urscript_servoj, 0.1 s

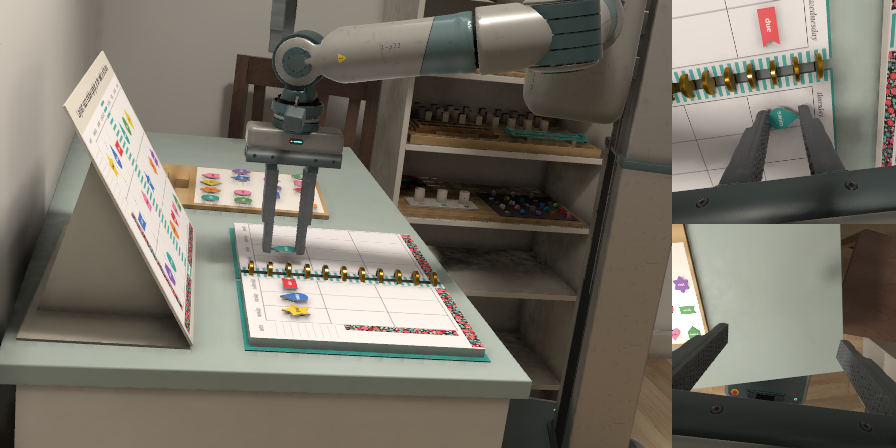R joints 100 16 -87 87 -81 96 -108, 624 -16 232, 0 0 -100, 0 -100 0, 128. L joints 101 83 -114 86 92 -77 -73, 483 684 41, 0 -1 -100, 97 25 0, 35. Torso joints 680. Base. Camera 300 2033 478, 8 -96 -28, -99 -12 11
servoj([1.7483, 0.2780, -1.5203, 1.5135, -1.4068, 1.6778, -1.8925]) # right
rq_move(0) # right
servoj([1.7619, 1.4561, -1.9887, 1.5007, 1.6120, -1.3419, -1.2823]) # left
rq_move(186) # left
set_torso([0.680])
set_base([0.000, 0.000, 0.0000])

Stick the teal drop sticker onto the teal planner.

servoj([1.7351, 1.4550, -1.9967, 1.4919, 1.6070, -1.3070, -1.2878]) # left
rq_move(195) # left
set_base([0.000, 0.000, 0.0003])
